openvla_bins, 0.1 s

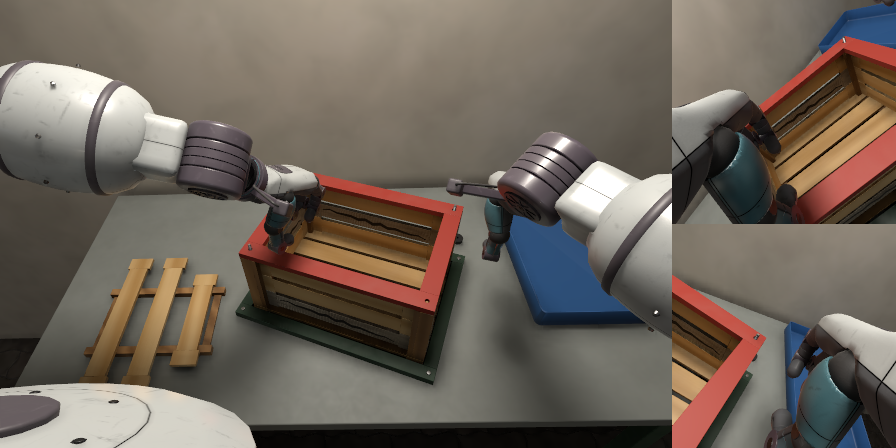R 266 21 732, 2 70 71, 32 -68 66, 27, tips 24 26 133, 25 91 135, 9 54 93. L -67 13 753, 3 70 71, -50 62 -60, 27, tips 25 -26 133, 25 -91 135, 9 -54 93. Base. Camera 764, -3 -71 -71

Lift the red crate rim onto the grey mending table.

127 134 114 129 145 143 57 128 128 128 128 128 128 128 128 128 139 135 120 128 123 123 58 128 128 128 128 128 128 128 128 128 128 128 128
